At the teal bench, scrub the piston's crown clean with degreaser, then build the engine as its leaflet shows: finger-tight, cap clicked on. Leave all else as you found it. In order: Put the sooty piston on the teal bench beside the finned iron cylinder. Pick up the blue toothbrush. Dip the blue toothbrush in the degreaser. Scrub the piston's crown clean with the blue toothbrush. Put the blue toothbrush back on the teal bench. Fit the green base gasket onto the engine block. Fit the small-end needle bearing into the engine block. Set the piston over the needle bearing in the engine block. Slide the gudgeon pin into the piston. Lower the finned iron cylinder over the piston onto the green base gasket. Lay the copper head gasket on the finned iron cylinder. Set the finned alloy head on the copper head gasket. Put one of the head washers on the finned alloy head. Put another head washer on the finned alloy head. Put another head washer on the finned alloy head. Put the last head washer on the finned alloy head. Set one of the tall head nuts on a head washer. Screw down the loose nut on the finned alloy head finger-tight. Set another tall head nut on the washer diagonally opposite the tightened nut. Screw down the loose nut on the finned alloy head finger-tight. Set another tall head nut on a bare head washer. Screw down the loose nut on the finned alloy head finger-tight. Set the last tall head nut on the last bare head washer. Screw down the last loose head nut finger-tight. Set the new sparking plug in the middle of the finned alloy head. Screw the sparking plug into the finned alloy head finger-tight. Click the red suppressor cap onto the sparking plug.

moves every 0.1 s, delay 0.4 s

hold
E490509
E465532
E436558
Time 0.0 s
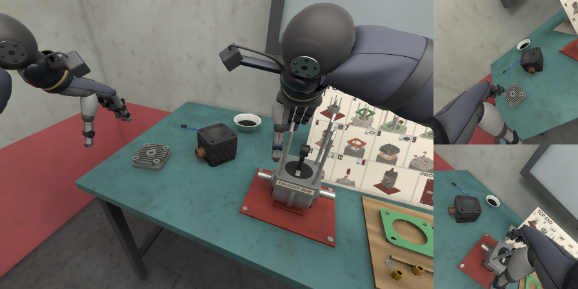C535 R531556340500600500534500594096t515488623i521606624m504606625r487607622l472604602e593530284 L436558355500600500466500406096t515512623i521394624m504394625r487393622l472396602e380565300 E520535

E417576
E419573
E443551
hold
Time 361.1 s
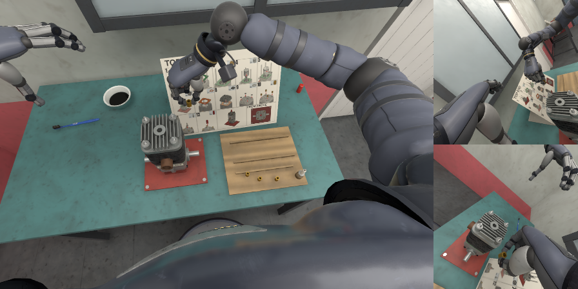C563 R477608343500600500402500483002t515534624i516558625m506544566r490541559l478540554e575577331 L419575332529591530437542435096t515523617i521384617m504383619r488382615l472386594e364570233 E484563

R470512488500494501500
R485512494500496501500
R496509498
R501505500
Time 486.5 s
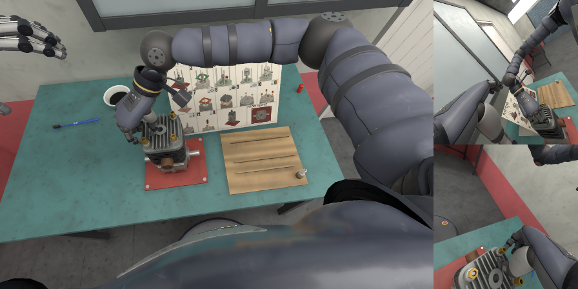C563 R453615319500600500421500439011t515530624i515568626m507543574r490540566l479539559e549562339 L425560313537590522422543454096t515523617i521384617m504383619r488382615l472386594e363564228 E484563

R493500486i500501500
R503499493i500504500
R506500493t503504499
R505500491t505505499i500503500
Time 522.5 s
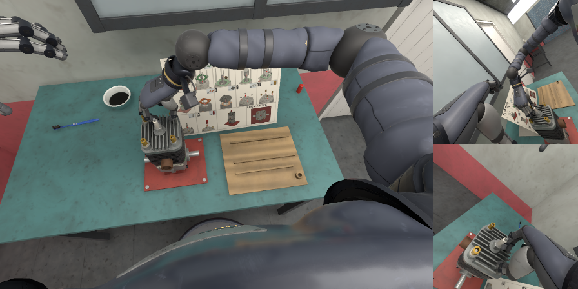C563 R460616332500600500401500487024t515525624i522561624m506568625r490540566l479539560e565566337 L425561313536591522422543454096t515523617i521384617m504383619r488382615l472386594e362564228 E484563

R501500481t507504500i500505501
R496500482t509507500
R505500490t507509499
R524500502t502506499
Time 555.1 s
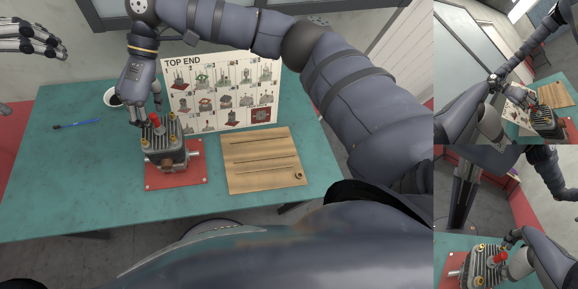C563 R460602326501600495462495407036t515521624i524572625m506572625r490540566l479539560e541563338 L425561313536590522422543454096t515523617i521384617m504383619r488382615l472386594e362564228 E484563

R553506496492525510500e586516482
R552520496492525509500
R550529495492525509500
R549531495493526509500
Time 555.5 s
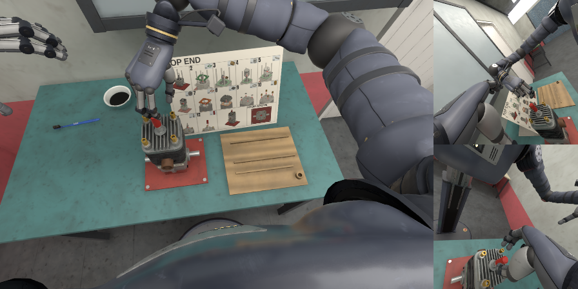C563 R470593326494599491447489416036t515521624i524572625m506572625r490540566l479539560e554562339 L425561313537590522422543454096t515523617i521384617m504383619r488382615l472386594e363564228 E484563

R552528495493525509500
R552521495493523509500
R541514496495518507500
R527509498497513504500
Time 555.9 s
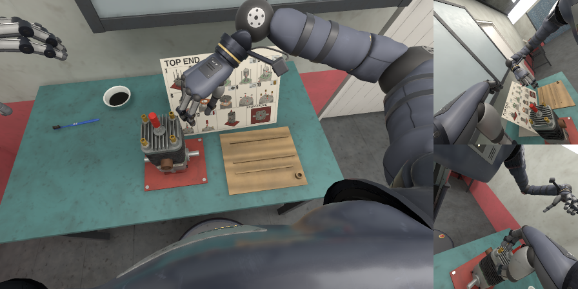C563 R491601324475596486423472443036t515521624i524572625m506572625r490540566l479539560e590570327 L425561313536590522422543454096t515523617i521384617m504383619r488382615l472386594e362564228 E484563

R512504500
hold
hold
hold
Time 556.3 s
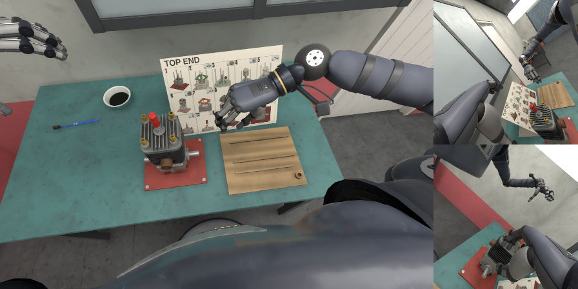C563 R509609322460591489413459472036t515521624i524572625m506572625r490540566l479539560e616568304 L425561313536590522422543454096t515523617i521384617m504383619r488382615l472386594e362564228 E484563

hold
hold
R500501499499500500500
hold
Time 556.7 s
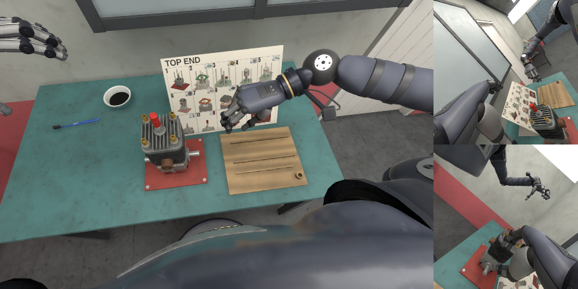C563 R511609322460591489413458475036t515521624i524572625m506572625r490540566l479539560e620565300 L425561313536590522422543454096t515523617i521384617m504383619r488382615l472386594e363564228 E484563

hold
hold
hold
hold
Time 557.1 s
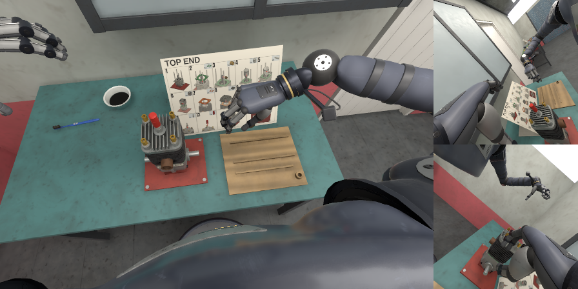C563 R511610322460591488413458475036t515521624i524572625m506572625r490540566l479539560e620566300 L425561313536590522422543454096t515523617i521384617m504383619r488382615l472386594e362564228 E484563

hold
hold
hold
hold
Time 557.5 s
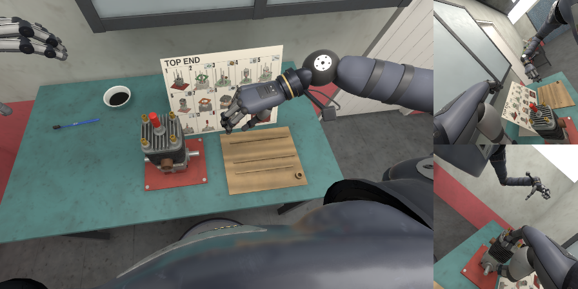C563 R511610322460591488413458475036t515521624i524572625m506572625r490540566l479539560e620566300 L425561313536590522422543454096t515523617i521384617m504383619r488382615l472386594e362564228 E484563

hold
hold
hold
hold
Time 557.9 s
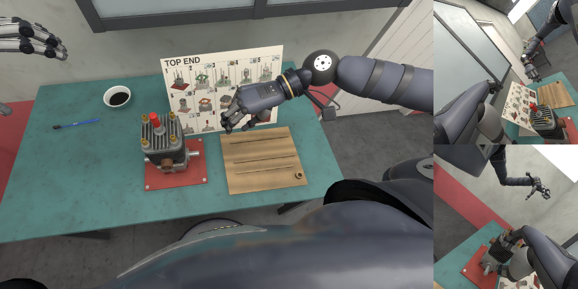C563 R511610322460591488413458475036t515521624i524572625m506572625r490540566l479539560e620566300 L425561313536590522422543454096t515523617i521384617m504383619r488382615l472386594e362564228 E484563

done
